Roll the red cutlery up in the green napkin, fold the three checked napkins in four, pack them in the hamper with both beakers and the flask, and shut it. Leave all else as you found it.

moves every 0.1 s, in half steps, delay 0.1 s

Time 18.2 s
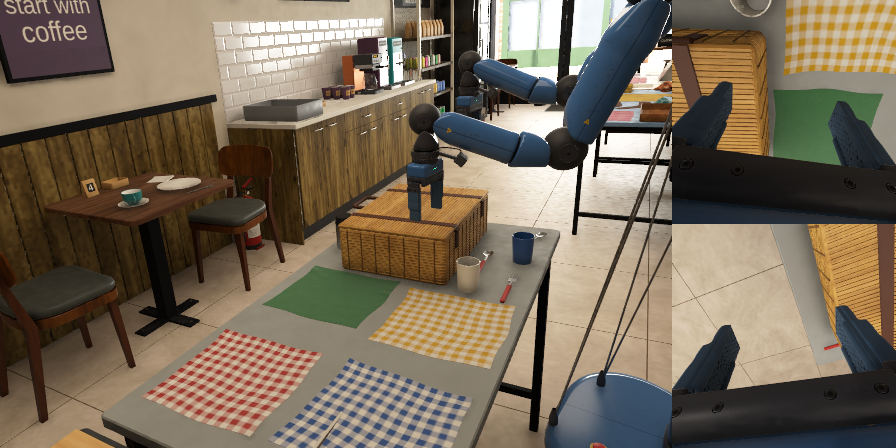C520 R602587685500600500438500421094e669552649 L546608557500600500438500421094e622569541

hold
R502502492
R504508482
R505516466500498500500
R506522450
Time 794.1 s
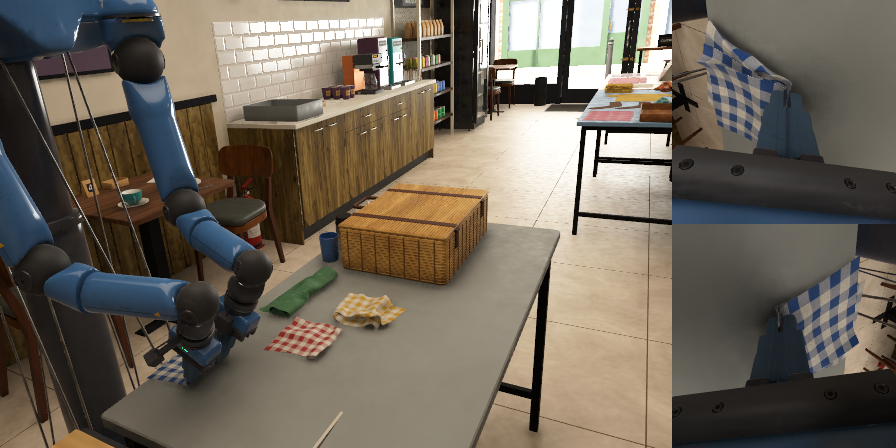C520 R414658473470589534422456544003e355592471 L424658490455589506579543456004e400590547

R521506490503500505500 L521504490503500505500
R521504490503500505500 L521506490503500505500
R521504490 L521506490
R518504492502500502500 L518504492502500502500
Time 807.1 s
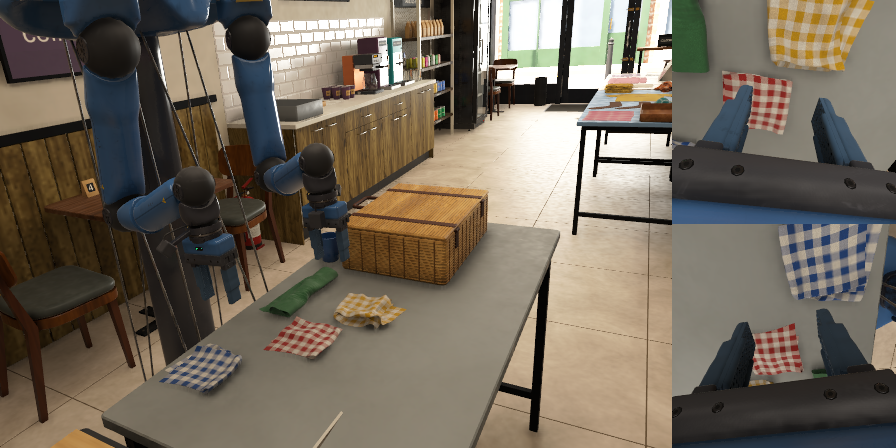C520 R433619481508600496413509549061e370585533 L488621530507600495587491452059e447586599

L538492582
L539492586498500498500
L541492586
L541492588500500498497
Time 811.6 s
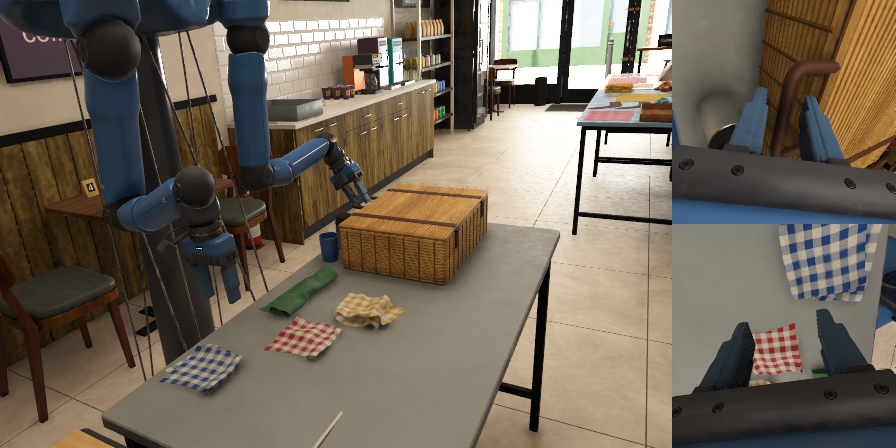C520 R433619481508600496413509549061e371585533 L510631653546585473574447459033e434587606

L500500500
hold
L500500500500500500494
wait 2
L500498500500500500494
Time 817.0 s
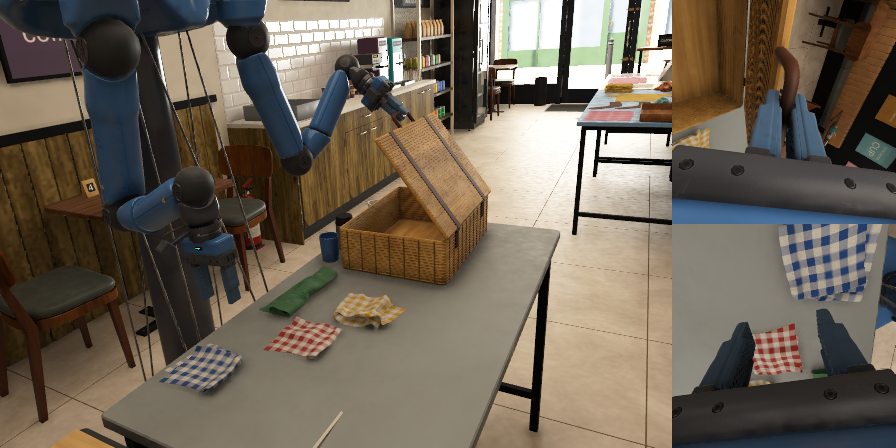C520 R432619481508600496413509549061e370585533 L545558634568562461554422470012e463583629

L568458467498498500500
L569462465500498502500
L571466466502498502500
L571470464501498504500
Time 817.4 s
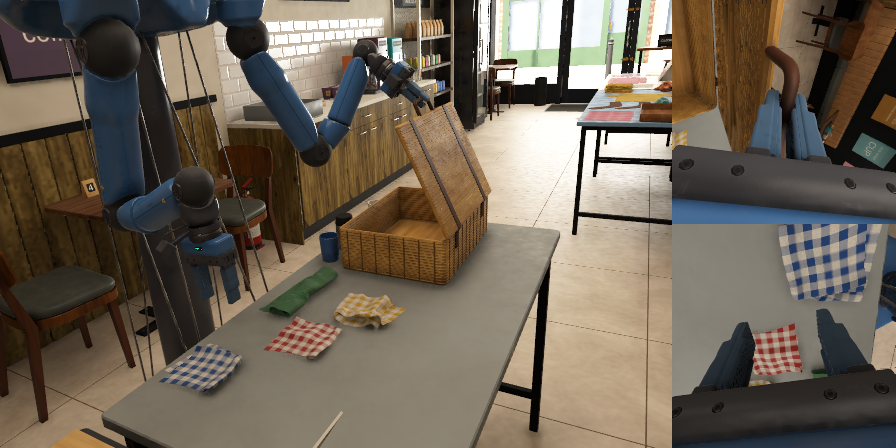C520 R432619481508600496413509549061e370585533 L560548626568562461554421470012e478577630

L573476464
L573480464500498502500
L571482464501498504500
L569486465
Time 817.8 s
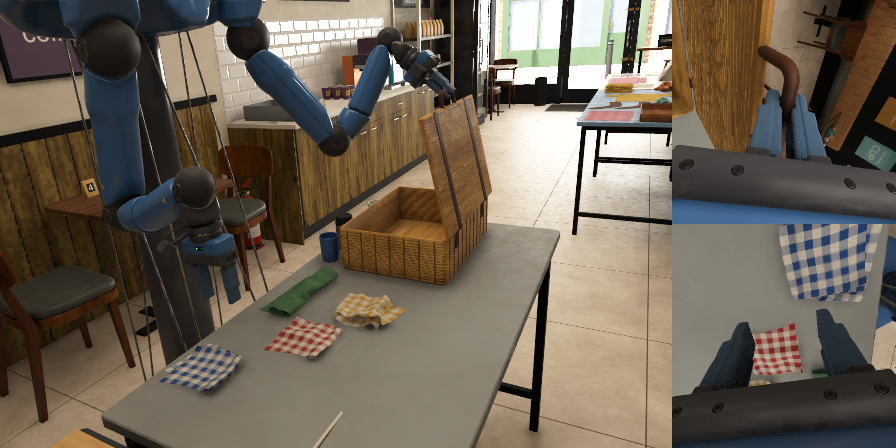C520 R433619481508600496413509549061e370585533 L576543617566564462556423468012e492570627

L564490469500498502500
L553492472500498502500
L543494479500498502500
L532496484500496500500
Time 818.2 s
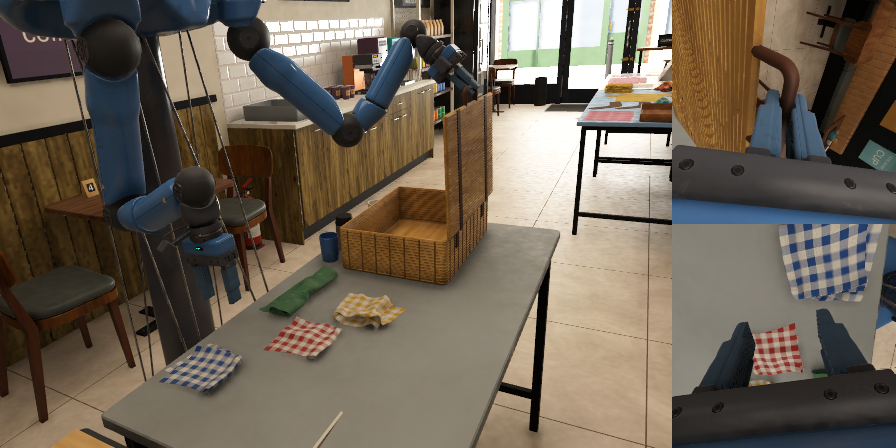C520 R433619481508600496413509549061e370585533 L590541610564567463558426467012e501563623

L521496490500496500500
hold
hold
hold
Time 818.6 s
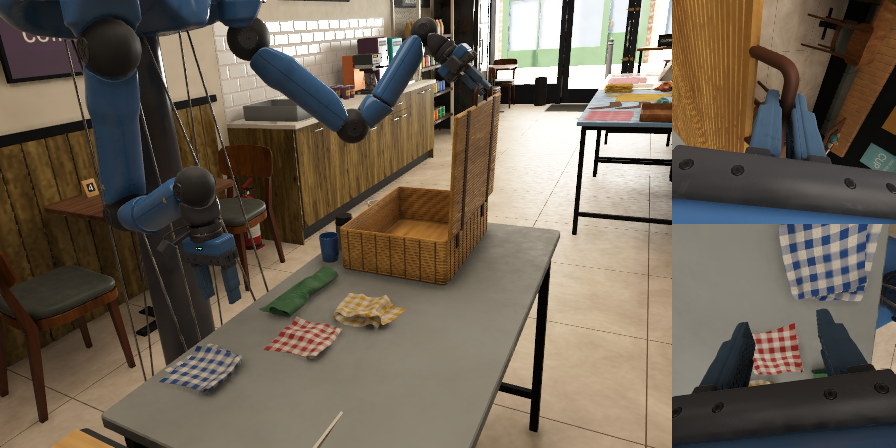C520 R433619481508600496413509549061e370585533 L595542607564568464559427467012e504561621

hold
L502496498501498504500
L509496494502498509500
L514498493504498511500
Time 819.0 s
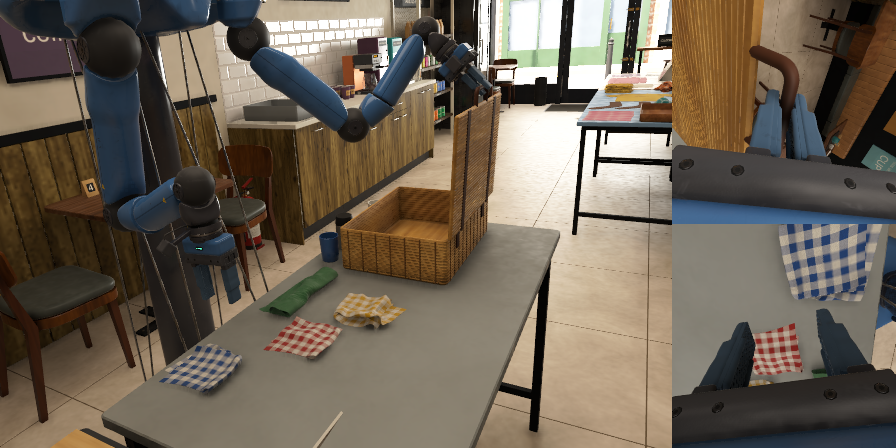C520 R433619481508600496413509549061e370585533 L596542607562570465561428466012e505560621

L514498491504498511500
L514498491504498511500
L514498491504500511500
L512498492504500511500
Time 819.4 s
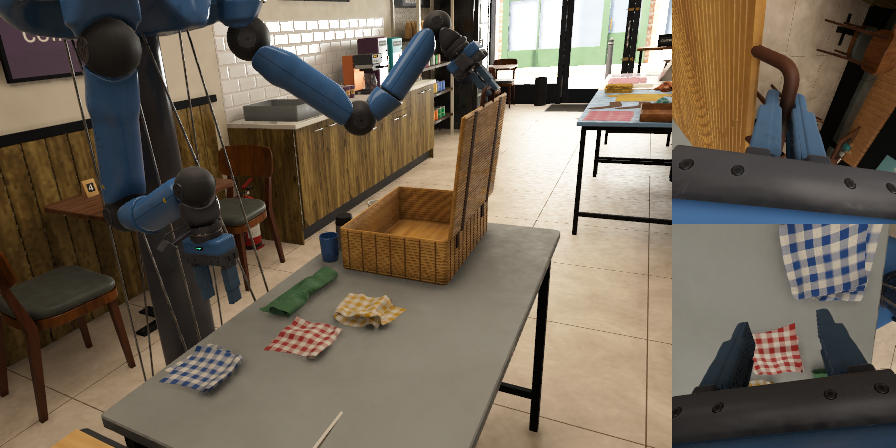C520 R433619481508600496413509549061e370585533 L600542605557576468567435463012e509555619

L509500494504500509510
L508502493503500507506
L507504495501500504514
L507506495501500504500
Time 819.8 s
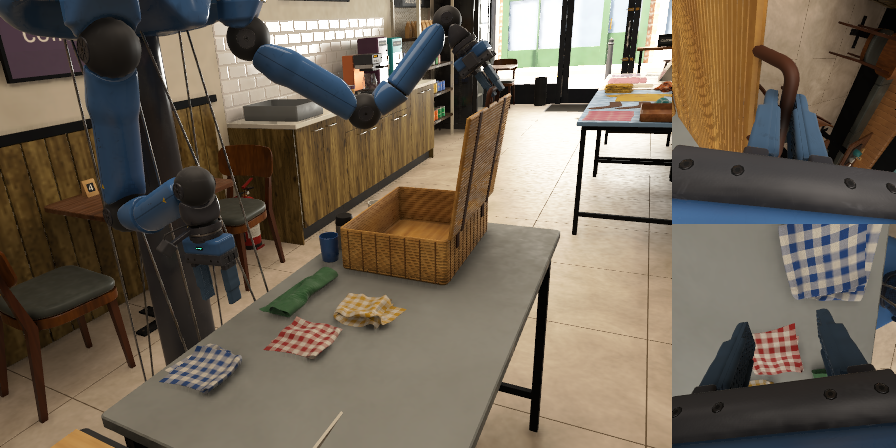C520 R433619481508600496413509549061e370585533 L602543603552580471570441461021e513550617

L507508495501500504500
hold
hold
hold
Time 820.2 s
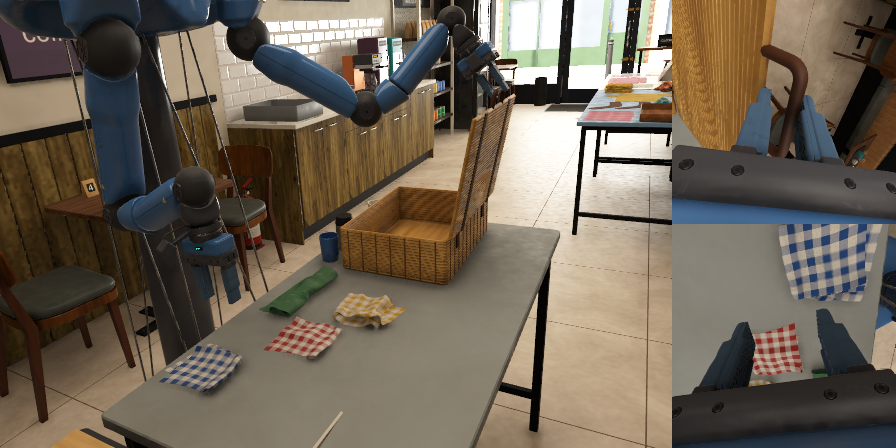C520 R433619481508600496413509549061e370585533 L603544602550582471571442460026e514549616

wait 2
L502498500500500500503
L505498497
L509500496
L511500494
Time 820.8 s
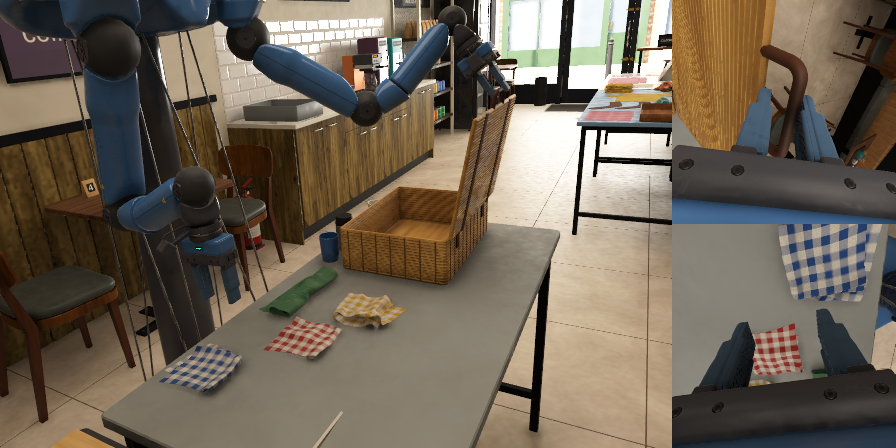C520 R433619481508600496413509549061e370585533 L604544602550582471571442460026e514549616

L512502492
L512502490
L512502492
L512502492
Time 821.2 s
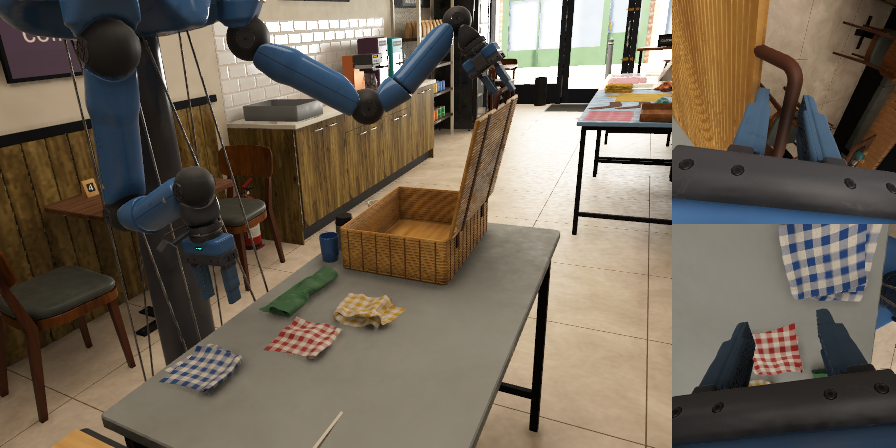C520 R433619481508600496413509549061e370585533 L607545600550582471571442460029e515547615

L509502494
L507500497
hold
hold
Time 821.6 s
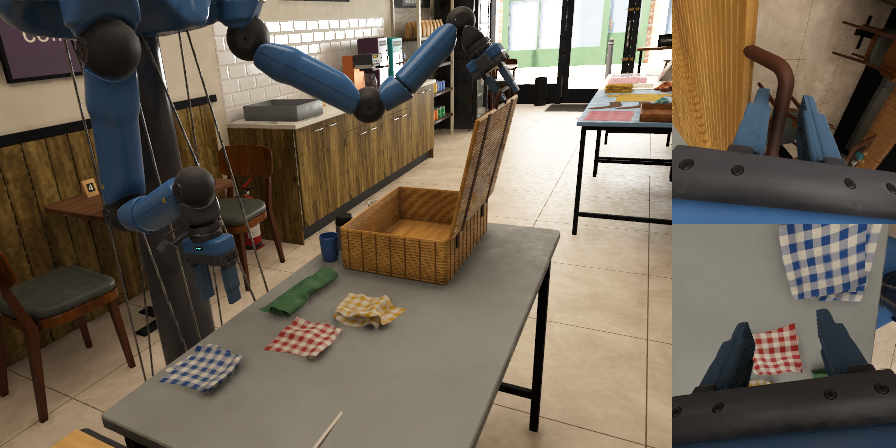C520 R433619481508600496413509549061e370585533 L609545599550582471571442460029e516546615

L500500500
hold
hold
hold
L500498500
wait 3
L491488502
L484478507498498498500
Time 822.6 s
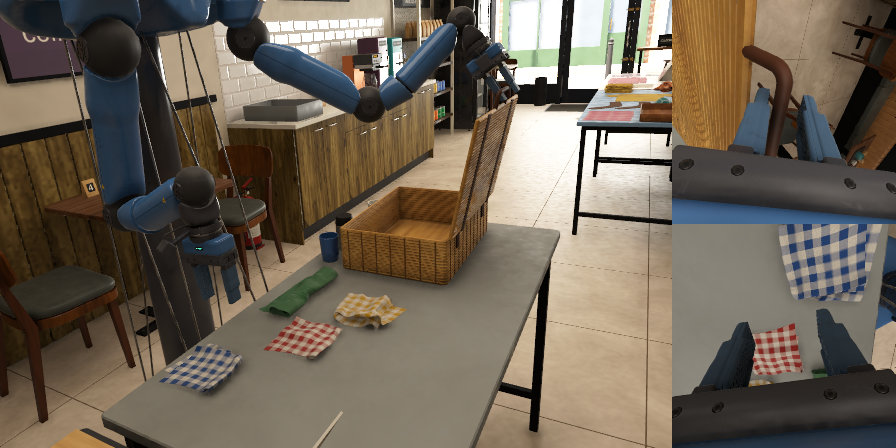C520 R433619481508600496413509549061e370585533 L609545599550582471571442460029e516546615

L479470512497498495500
L473466513497500495505
L457470509493498494500
L440482502489494494508
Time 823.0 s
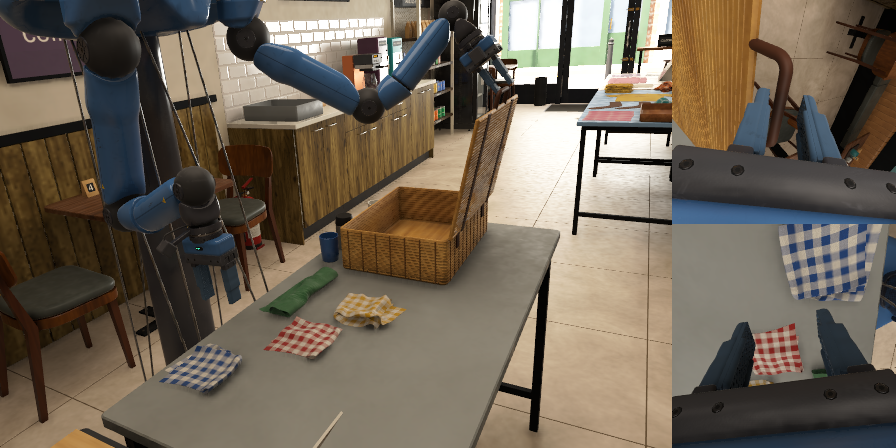C520 R433619481508600496413509549061e370585533 L605539601553580470570440462029e516547616

L424500492483488494500
L413516484479484493503
L408524479477484493500
L407526476477484495503
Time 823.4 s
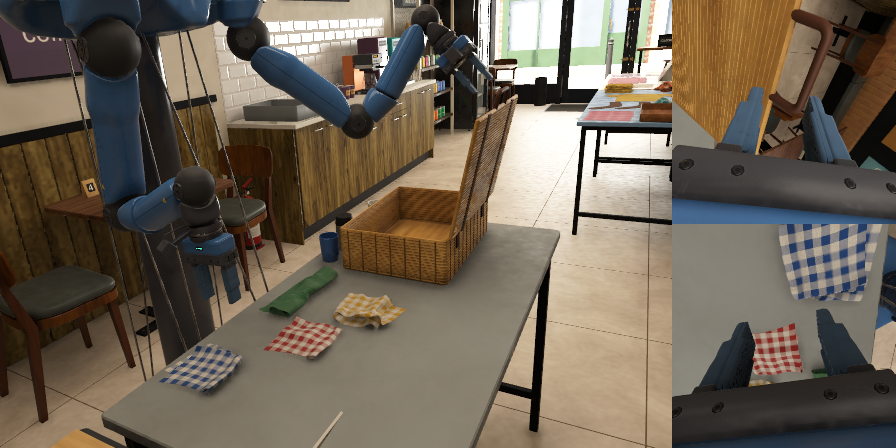C520 R433619481508600496413509549061e370585533 L586539600561572465569431478040e501563617

L410532473478482497500
L415538468479482502503
L420546463480480506500
L425552458483478511500
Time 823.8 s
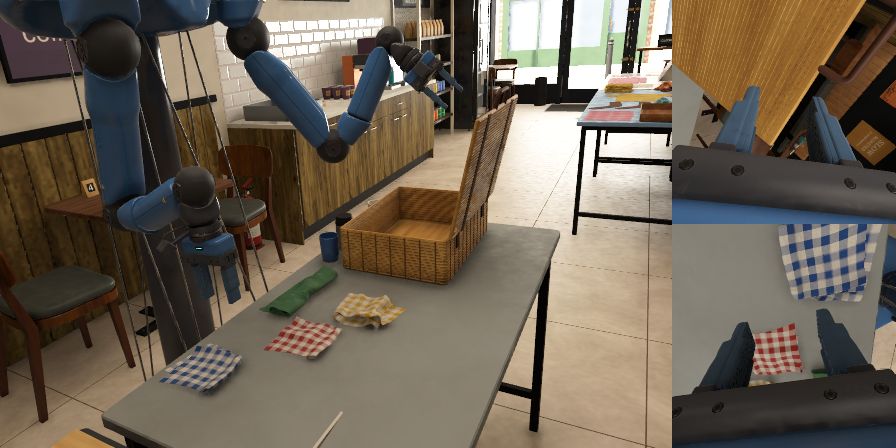C520 R433619481508600496413509549061e370585533 L569545595566565463569428497046e488574615

L430558453486478516500
L437562450490478518503
L443566449491478523500
L446566448491478525500
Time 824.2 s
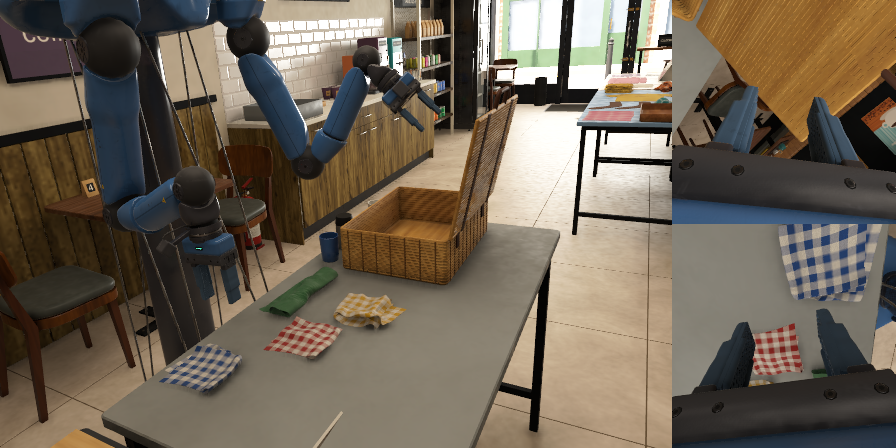C520 R433619481508600496413509549061e370585533 L553558584565568467575436517049e469583609

L446568446491480525500
L446568446491480523503
L446566446493478523500
L446566446493478525500
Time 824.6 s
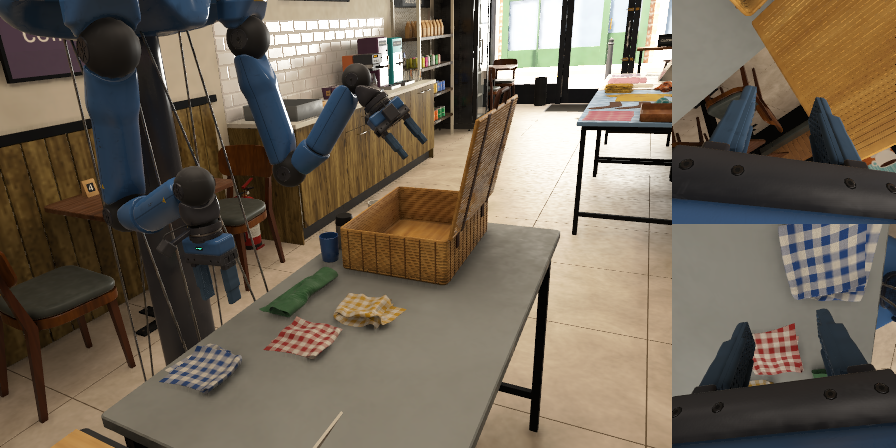C520 R433619481508600496413509549061e370585533 L540575571556578474581454536052e454586607

L446566446491478525500
L446568446491478523503
L450568446493480523500
L452568449495480523500
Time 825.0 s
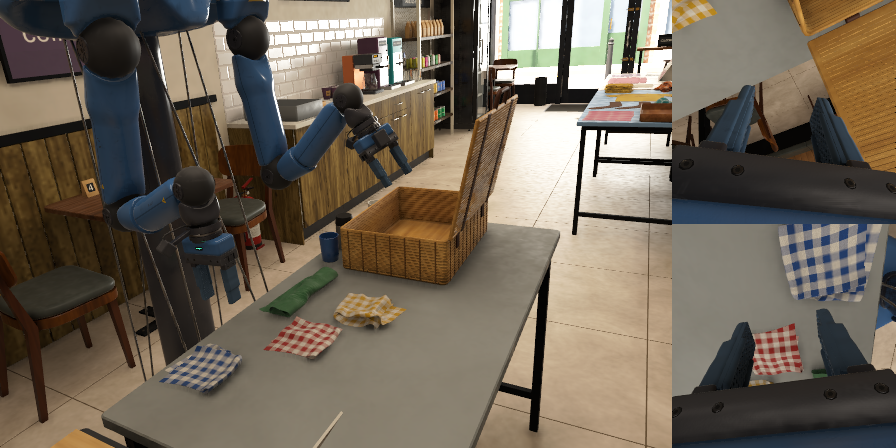C520 R433619481508600496413509549061e370585533 L529588560547585477580469551055e449587607

L455568450497480522500
L459568451499480522500
L461568451502480521500
L465570454502480521500
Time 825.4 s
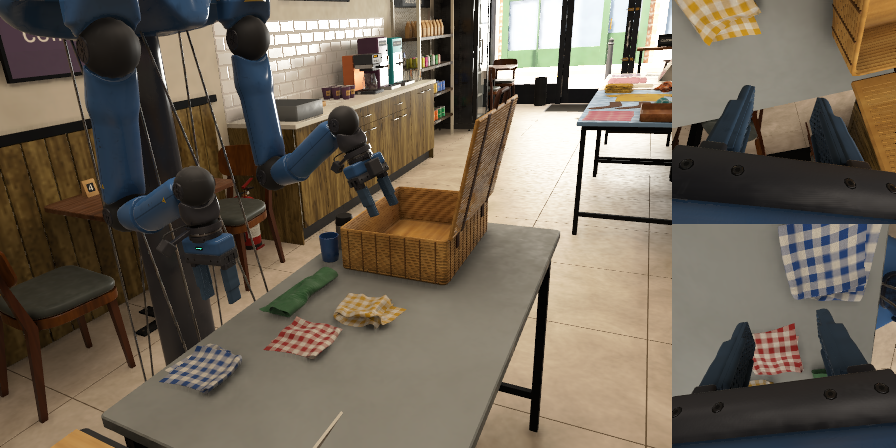C520 R433619481508600496413509549061e370585533 L519603549535592482575484564055e447587607

L467570454504480521500
L469568455504482519500
L470566457504482519500
L470568457506482522500
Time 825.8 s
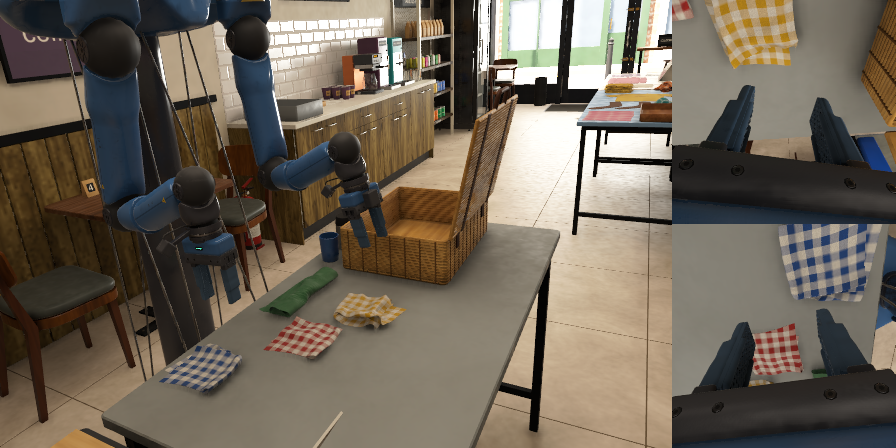C520 R433619481508600496413509549061e370585533 L512619539523597490567492574055e449587602

L469568455506482520500
L469566455504482519500
L471558461503484517500
L478548467503486515500
